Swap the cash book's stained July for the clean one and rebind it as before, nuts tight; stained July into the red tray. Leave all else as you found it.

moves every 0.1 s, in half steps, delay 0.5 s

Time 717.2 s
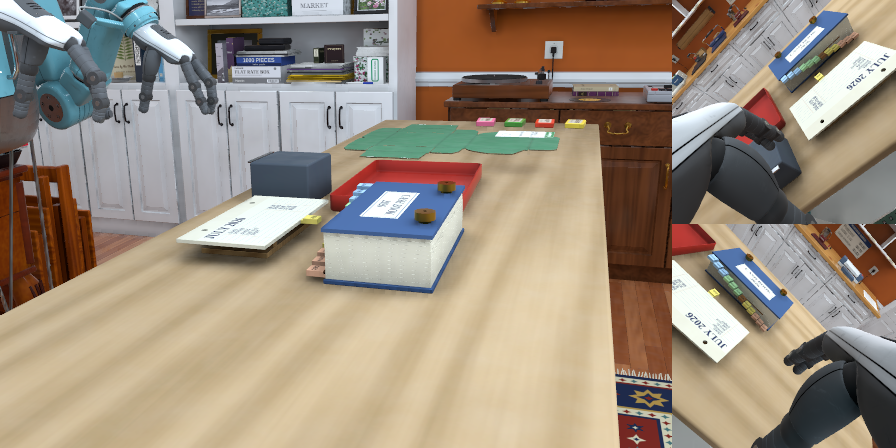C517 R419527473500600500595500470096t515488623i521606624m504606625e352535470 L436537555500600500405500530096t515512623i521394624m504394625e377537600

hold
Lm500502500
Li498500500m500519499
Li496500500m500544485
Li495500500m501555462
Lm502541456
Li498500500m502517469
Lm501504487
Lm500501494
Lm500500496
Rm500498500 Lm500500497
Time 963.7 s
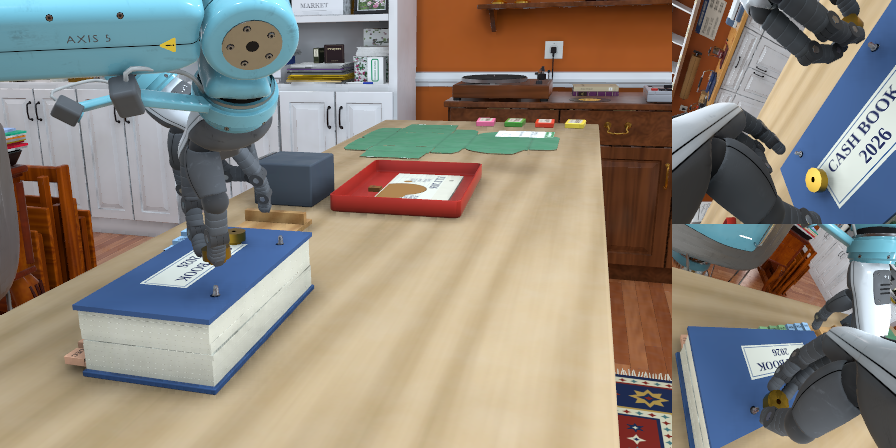C517 R474551404500600500467500594017t516531624i524561626m506564625e417503368 L472550443510595530404502527047t515496624i515411625m506457574e459493506

L500498502488476498500
L500500500496490499500e497492496
L500500500
hold
hold
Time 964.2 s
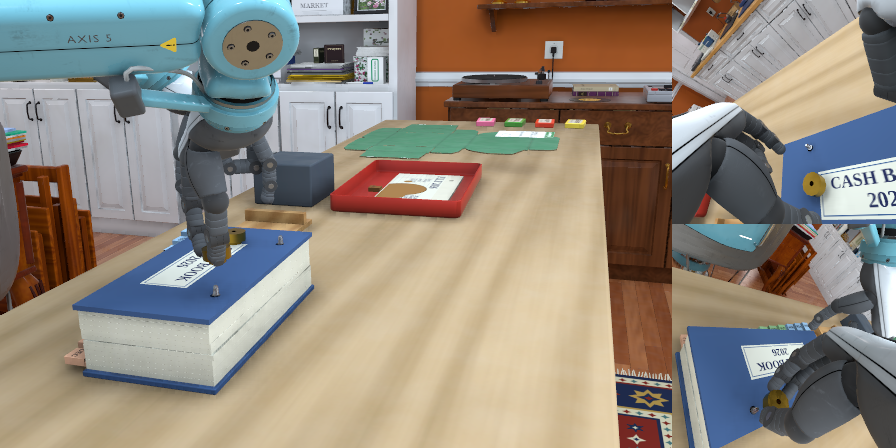C517 R474550404500600500467500594017t516531624i524561626m506564625e417503368 L472549443499600508402501481047t515496624i515411625m506457574e458489506

Lt500501500i500499500
Lt500504501i502495501m499499512
Lt500510500i505490500m498490531
Lt500513499i506489500m499462547
Lt500512498i507490498m501441536
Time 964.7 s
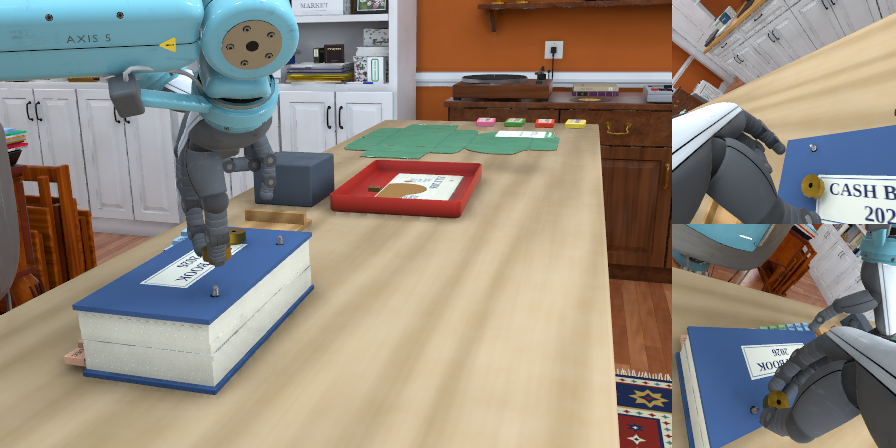C517 R474551404500600500467500594017t516530624i524561625m506564625e417503368 L472548443500600500406501466047t515496624i515411625m506457574e457487506

Li504494499m502454518
Li502497499m502472502
Li501497499m501489500
hold
hold
hold
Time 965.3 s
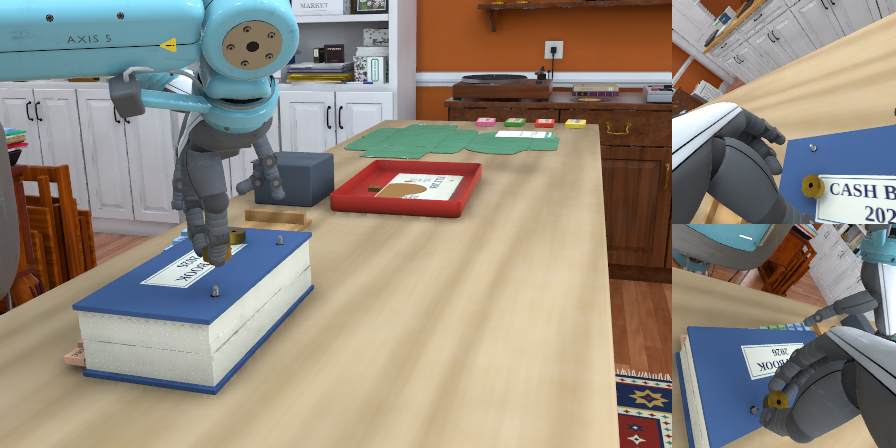C517 R474551404500600500467500594017t516530624i524561625m506564625e417503368 L472549443500600501406501467084t515509624i522397625m505423623e457487506

Lt500498501i500501501
L500500500500496500500t500489502i500506501m500506500
L500500500500492500500t500484501i500512500m500511499
L500502500500488500500t501488501i500512500m500511500
L500502498500484500500t501493500i500511500m500511500
L500502498500482500500i500511500m500512500
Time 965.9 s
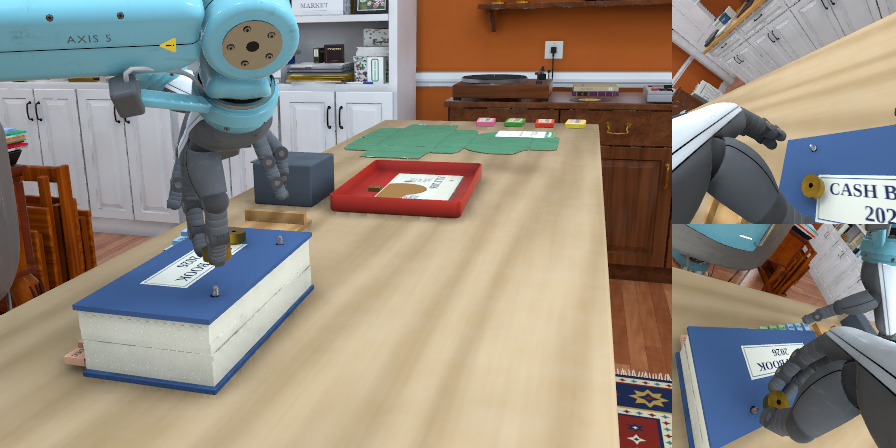C517 R474551404500600500467500594017t516530624i524561625m506564625e417503368 L472549443500600501406501467096t515512623i524395625m507394626e457487506

L500502500500480500500t500498498i500505500m500512500
Rt499510497m500495498 L500502500500480500500t499493499i500504500m500505500
L500502500500478500500t500491500i500504500m500505500e493490483
L500502500500478500500t500490500i500507500m500506499e491482483
L500502500500480500500t500499500i500501500m500502500
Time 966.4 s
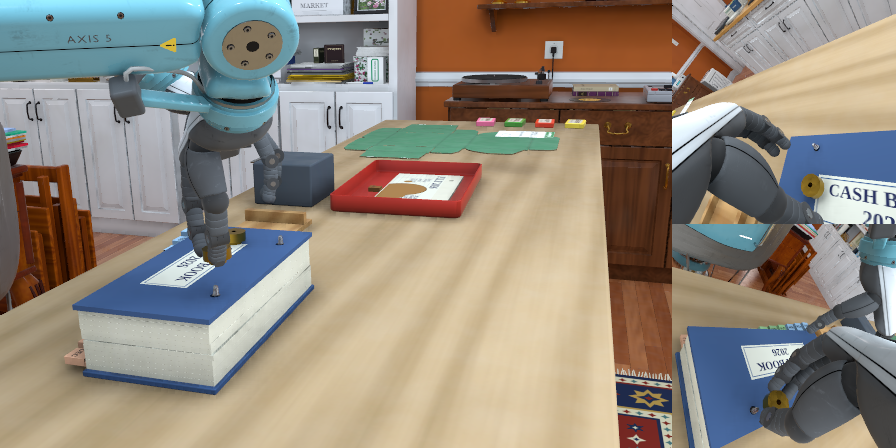C517 R474551404500600500467500594017t516530624i524561625m506564625e417503368 L472549443500600501410501457071t516496626i524412626m507409626e457487504

L500504500500480500500t500496500i500502500m500503500e496498486
L500502500500480500500t500501500i500499500m500499500e491488481
L500502500500480500500e489482481
L500502500498480500500t500501500i500499500
L500510500498484500500
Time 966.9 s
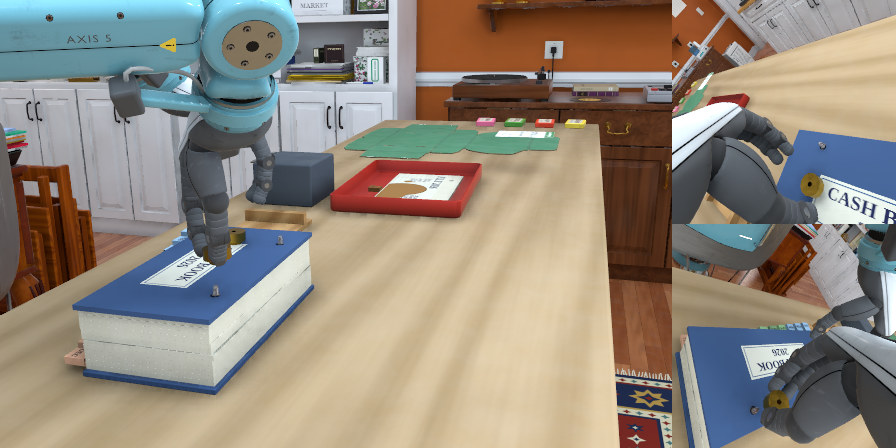C517 R474551404500600500467500594017t515531624i524561625m506564625e417503368 L472549443500600500420500440051t515487625i524421625m507421625e456486499

L502514500500490500500
L500514500500494500500
L500512500
hold
hold
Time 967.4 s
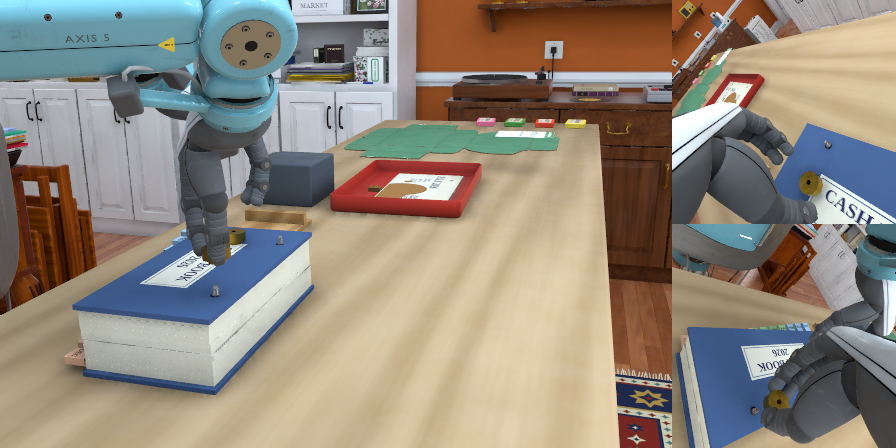C517 R474551404500600500467500594017t515531624i524561625m506565625e417503368 L472550443500600500432500426052t515487625i524420625m507420625e454484495

hold
hold
hold
L500506500t500495500i500505500m500505500
L500512500
